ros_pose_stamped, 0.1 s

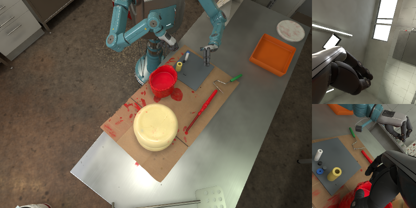R 424 -73 260, 0 0 -100, 70 71 0, 23, tips 16 20 106, 17 73 107, 6 44 75. L 644 68 335, 86 -43 -26, 0 53 -85, 0, tips 13 -43 122, 23 -51 126, 3 -50 126. Base. Camera 1071 -425 1160, -33 15 -93, 34 94 4
right_pose: {position: {x: 0.4242, y: -0.0730, z: 0.2598}, orientation: {x: -0.378, y: -0.926, z: 0.000, w: 0.002}}
right_gripper: {position: 0.0231}
right_thumb: {thumb_x: 0.0163, thumb_y: 0.0203, thumb_z: 0.1062}
right_index: {index_x: 0.0166, index_y: 0.0729, index_z: 0.1073}
right_middle: {middle_x: 0.0061, middle_y: 0.0437, middle_z: 0.0745}
left_pose: {position: {x: 0.6435, y: 0.0677, z: 0.3355}, orientation: {x: -0.241, y: 0.758, z: -0.423, w: 0.435}}
left_gripper: {position: 0.0000}
left_thumb: {thumb_x: 0.0129, thumb_y: -0.0428, thumb_z: 0.1220}
left_index: {index_x: 0.0225, index_y: -0.0511, index_z: 0.1259}
left_middle: {middle_x: 0.0032, middle_y: -0.0502, middle_z: 0.1257}
base: {forward: 0.0000, left: 0.0000, turn_left: 0.000}

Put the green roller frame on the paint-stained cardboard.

right_gripper: {position: 0.0233}
right_thumb: {thumb_x: 0.0169, thumb_y: 0.0207, thumb_z: 0.1061}
right_index: {index_x: 0.0167, index_y: 0.0731, index_z: 0.1073}
right_middle: {middle_x: 0.0061, middle_y: 0.0437, middle_z: 0.0746}
left_pose: {position: {x: 0.6439, y: 0.0692, z: 0.3344}, orientation: {x: -0.247, y: 0.757, z: -0.422, w: 0.434}}
left_thumb: {thumb_x: 0.0128, thumb_y: -0.0421, thumb_z: 0.1221}
left_index: {index_x: 0.0225, index_y: -0.0511, index_z: 0.1249}
left_middle: {middle_x: 0.0032, middle_y: -0.0503, middle_z: 0.1247}
base: {forward: -0.0001, left: 0.0000, turn_left: 0.000}
